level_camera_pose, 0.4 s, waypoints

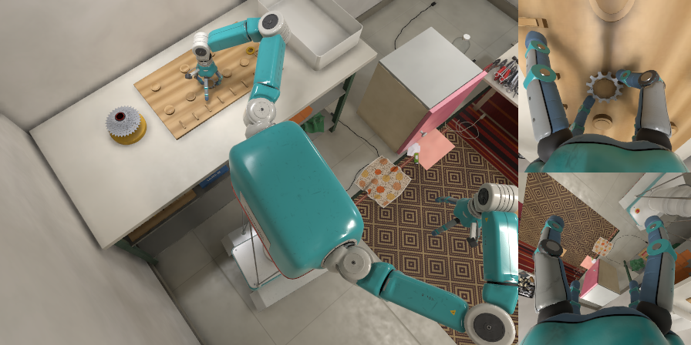R 552 1050 268, 0 100 0, -49 0 87, 126, tips 0 -73 123, 72 0 123, 0 72 123, -72 0 123. L -230 1303 937, 0 100 -7, -100 0 6, 48, tips 0 30 123, 88 0 115, 0 -31 123, -87 0 115. Base. Camera 1332, -1 93 37, 100 1 0
R638762317500600500451500587126t500500500i500500500m500500500r500500500 L443826484500600493400500506048t500500500i500500500m500500500r500500500 B500500500

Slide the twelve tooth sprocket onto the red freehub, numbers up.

L443826484500600493400500506056t500504500i501500500m500495500
